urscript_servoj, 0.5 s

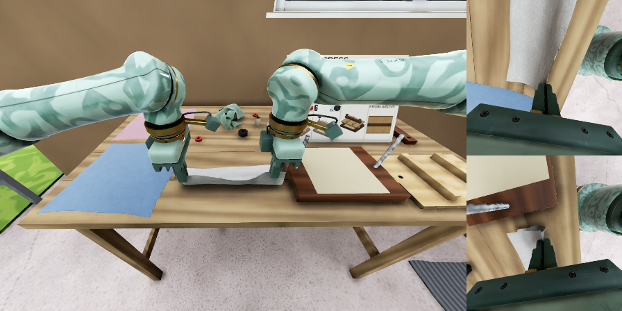R joints 131 33 -101 109 -104 103 -46, 505 -120 73, 0 0 -100, -100 4 0, 2. L joints 116 31 -83 108 141 -121 28, 505 106 72, -1 0 -100, -100 3 1, 2. Torso joints 143. Base. Head -3 41. Camera 247 -4 360, 75 -4 -66, -5 -100 0
servoj([2.2906, 0.5747, -1.7684, 1.9041, -1.8206, 1.7954, -0.8104]) # right
rq_move(250) # right
servoj([2.0271, 0.5423, -1.4524, 1.8811, 2.4624, -2.1191, 0.4892]) # left
rq_move(250) # left
set_torso([0.143])
set_base([0.000, 0.000, 0.0000])
set_head([-0.0498, 0.7208])

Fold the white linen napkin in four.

servoj([2.4035, 0.5646, -1.7317, 1.8533, -1.7524, 1.9091, -0.8956]) # right
rq_move(242) # right
servoj([2.1849, 0.5261, -1.4657, 1.8219, 2.6385, -2.1728, 0.5004]) # left
rq_move(243) # left
set_base([0.000, 0.000, -0.0001])
